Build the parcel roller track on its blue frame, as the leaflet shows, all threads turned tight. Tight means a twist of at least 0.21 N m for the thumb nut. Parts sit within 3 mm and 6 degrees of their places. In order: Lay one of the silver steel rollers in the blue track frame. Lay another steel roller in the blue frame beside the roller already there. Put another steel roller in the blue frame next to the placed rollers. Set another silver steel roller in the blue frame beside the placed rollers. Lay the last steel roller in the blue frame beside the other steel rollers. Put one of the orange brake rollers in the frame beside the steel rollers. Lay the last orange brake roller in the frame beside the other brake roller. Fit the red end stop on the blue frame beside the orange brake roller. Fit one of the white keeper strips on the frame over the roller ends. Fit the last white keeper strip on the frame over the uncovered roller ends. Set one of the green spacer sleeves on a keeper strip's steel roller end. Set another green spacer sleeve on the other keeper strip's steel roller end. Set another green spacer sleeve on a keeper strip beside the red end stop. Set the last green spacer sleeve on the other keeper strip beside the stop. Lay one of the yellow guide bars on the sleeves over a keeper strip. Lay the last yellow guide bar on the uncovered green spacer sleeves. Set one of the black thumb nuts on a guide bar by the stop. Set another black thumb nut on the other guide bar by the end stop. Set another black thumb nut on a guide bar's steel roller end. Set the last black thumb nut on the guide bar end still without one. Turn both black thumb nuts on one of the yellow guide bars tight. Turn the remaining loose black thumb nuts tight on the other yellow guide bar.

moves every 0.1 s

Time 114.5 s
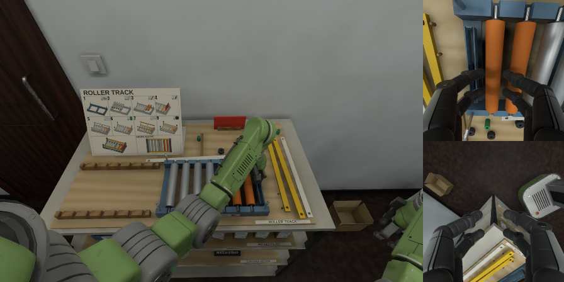C547 R628657307500600500428500430033t518475647i518524646m482524646r482476646e573610255 L535672364500600501400500497030t518523646i518477646m482476646r482524647e490626303 E514547

Lr500501500
Lt500501500
hold
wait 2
L497499499
hold
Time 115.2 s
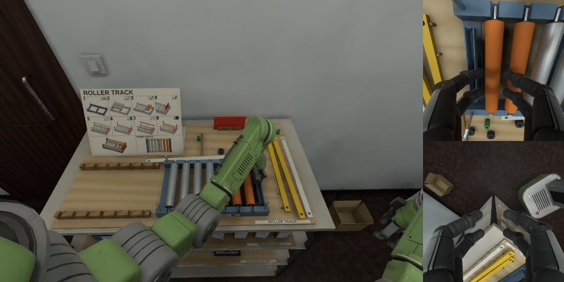C547 R628657307500600500428500430033t518475647i518524646m482524646r482476646e573610255 L535672364500600501400500497034t518525646i518475646m482476646r482525647e489626303 E514547

hold
hold
B501500498
B505499490
B513496476
B522493461
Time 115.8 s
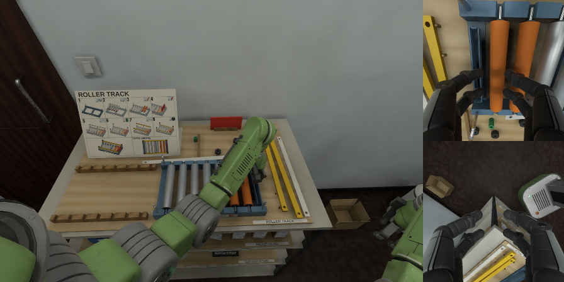C547 R628656308500600500428500430033t518475647i518524646m482524646r482476646e575610256 L536672365500600501400500497034t518525646i518475646m482476646r482525647e491626305 E514547

B529491448
B534490438
B538488431
B540487427
B540487426
